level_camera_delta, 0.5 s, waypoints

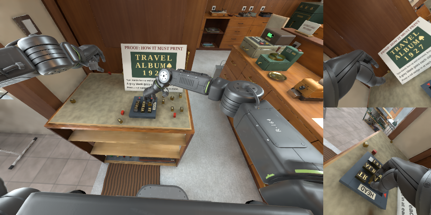R -68 461 426, 0 100 0, -100 0 6, 8, tips 12 25 104, 13 55 105, 5 37 52, -9 36 47, -18 36 43. L -243 225 421, 3 88 47, -4 47 -88, 20, tips 12 -17 105, 12 -61 106, 5 -37 62, -8 -34 55, -18 -33 50. Base. Camera 539, 0 76 65, 100 0 0

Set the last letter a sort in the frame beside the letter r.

R500512499498499491492t502514496i503486496r501498501l500500500 L500500500500501500499t500500500i500500500m500500499r500499498l500500500 B500500500
